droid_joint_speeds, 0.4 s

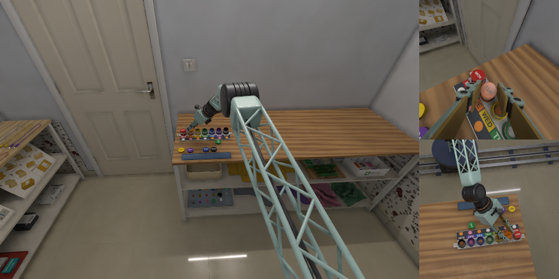R joints -6 77 48 50 36 -81, 1216 269 72, 40 49 -77, 77 -64 -1, 42. Torso joints 208. Camera 66 204 870, 78 -5 -62, -6 -100 0

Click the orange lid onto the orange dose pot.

[-0.03, 0.06, -0.19, -0.38, 0.12, 0.37, 0.82, 0.000]
